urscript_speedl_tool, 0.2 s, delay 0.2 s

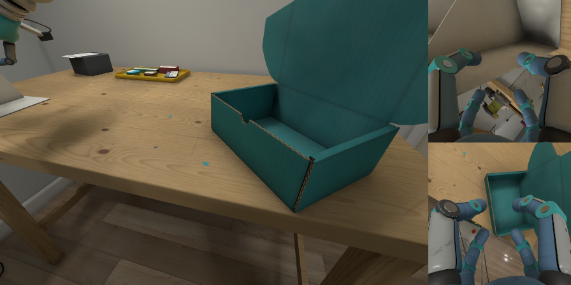R 14 -130 208, 8 84 53, 92 14 -36, 46, tips 0 -30 123, 29 0 124, 0 30 123, -29 0 123. L -502 48 416, -82 56 -11, 53 82 23, 60, tips 0 36 123, 37 0 123, 0 -37 123, -37 0 123. Base. Head 9 33. Camera 193, 0 55 84, 100 0 0

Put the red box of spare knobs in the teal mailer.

speedl(in_tool([0.003, 0.000, -0.001, 0.00, 0.00, 0.00]), a=5) # right
rq_move(162) # right
set_thumb([0.000, 0.000, 0.000]) # right
set_index([0.000, 0.000, 0.000]) # right
set_middle([0.000, 0.000, 0.000]) # right
set_ring([0.000, 0.000, 0.000]) # right
speedl(in_tool([-0.129, -0.028, -0.175, -0.61, 0.45, 0.70]), a=5) # left
rq_move(133) # left
set_thumb([0.000, 0.000, 0.000]) # left
set_index([0.000, 0.000, 0.000]) # left
set_middle([0.000, 0.000, 0.000]) # left
set_ring([0.000, 0.000, 0.000]) # left
set_base([0.000, 0.000, 0.00])
set_head([0.00, 0.00])
